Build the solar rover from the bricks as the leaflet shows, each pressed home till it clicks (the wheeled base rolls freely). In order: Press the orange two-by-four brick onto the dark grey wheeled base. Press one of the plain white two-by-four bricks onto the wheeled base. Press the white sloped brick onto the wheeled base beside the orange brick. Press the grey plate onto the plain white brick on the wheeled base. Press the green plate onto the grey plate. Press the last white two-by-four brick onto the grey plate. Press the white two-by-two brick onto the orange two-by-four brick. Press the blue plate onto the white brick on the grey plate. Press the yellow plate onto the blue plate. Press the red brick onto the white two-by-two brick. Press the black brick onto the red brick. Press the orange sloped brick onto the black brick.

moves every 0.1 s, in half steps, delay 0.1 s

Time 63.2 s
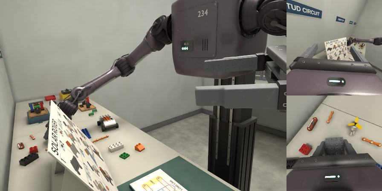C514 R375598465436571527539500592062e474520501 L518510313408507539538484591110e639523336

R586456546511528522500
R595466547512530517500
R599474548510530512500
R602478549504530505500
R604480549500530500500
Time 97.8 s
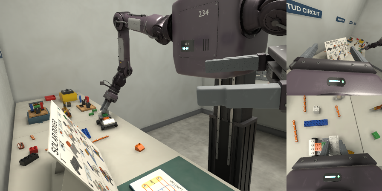C514 R430588512448580471452500588030e475461515 L519510313408507539538484591110e639523336

hold
R506522504502500493500
R505512503501502496500
R503502501499502498500
R503500501500500500500
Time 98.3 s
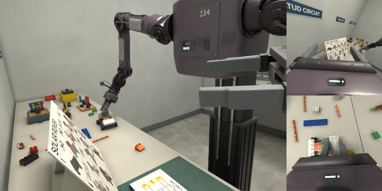C514 R430589512448580471452500588030e475461515 L519510312408507539538484591110e639523335

hold
hold
hold
hold
hold
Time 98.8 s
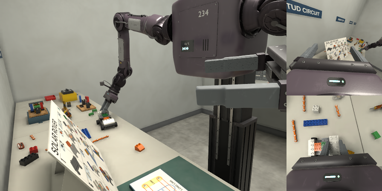C514 R430589512448580472452500588030e475461515 L519510313408507539538484591110e639523335

R503500501500500500524
hold
hold
hold
hold
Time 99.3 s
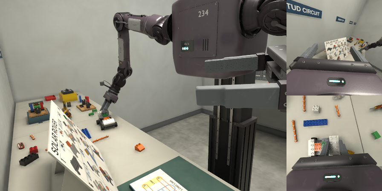C514 R430589513448581472452500588036e475461515 L519510313408507539538484591110e639523336

R500498500500500500500
R500494500
R502476499
R501460497500502500500
R495452491500508500500
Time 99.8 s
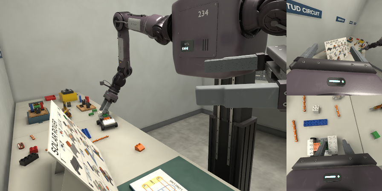C514 R430587513448581472452500588054e474459514 L519510313408507539538484591110e639523335

R486452483500518500500e493454466
R480466477501528502500e495462472
R474482473501532502500e501474483
R472492471499534503500e503482491
R474498471498536501500
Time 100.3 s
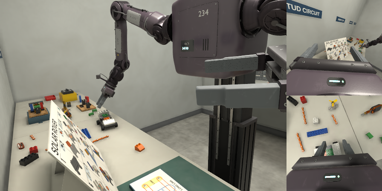C514 R425578508443580482470500595054e474448507 L519510313408507539538484591110e639523335

R474500471500536500500
R476502470501536502500
R476504470501536502500
R476506470501536502500
R476508470501536502500
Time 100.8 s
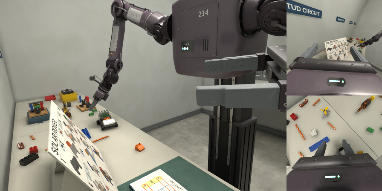C514 R418578499439579503504500600054e474448508 L519510313408507539538484591110e639523336

R476508472501534502500
R476508472501534502500e498570532
R478508471500534500500
R483508474500526500500e526622555
R489502485503520501500e546632557
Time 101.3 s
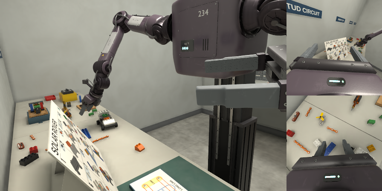C514 R410581490442579522537501593054e475465517 L519510313408507539538484591110e639523336

R489496499503518503500e561648546
R489496506501516502500e576662526
R491504486500518500500e563676488
R489512478502528499500e532666448
R480512462501532502500e497632419
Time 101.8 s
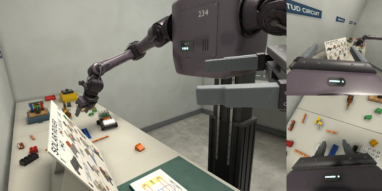C514 R407582489447578534554500584054e491506525 L519510313408507539538484591110e639523336

R477514461501534502500
R478514465501536502500
R481514468501536502500
R485518471501534502500
R485520473503534501500
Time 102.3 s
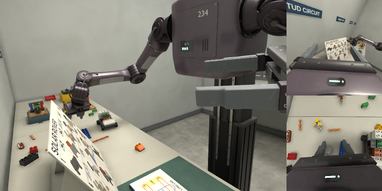C514 R401586479461577549578500562054e487533500 L519510313408507539538484591110e639523336

R486524477503536501500
R489530480501536502500
R493532485501530502500
R496528493
R499522498
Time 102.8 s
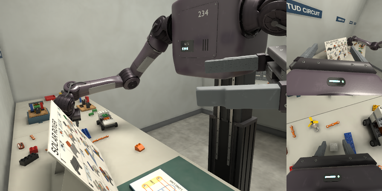C514 R397594473478576561594500534054e478535484 L519510313408507539538484591110e639523336

R503510503
R503502503500500500500
hold
hold
R502512499498502501500
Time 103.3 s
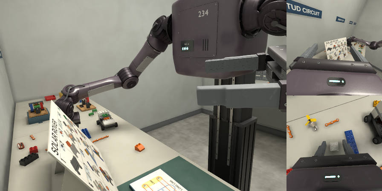C514 R397597473479576562595500533054e477534484 L519510313408507539538484591110e639523336

R503526501498506501500
R503528503
R503524501
R503514501
hold
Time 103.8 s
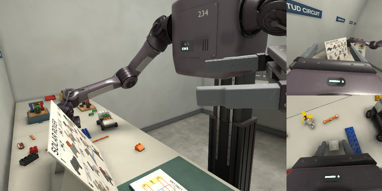C514 R397603473481576562595500530054e476533483 L519510313408507539538484591110e639523336

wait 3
R503498501500500500460
R503498501500500500460
R503498501500500500460
hold
hold
R501498502500500500461
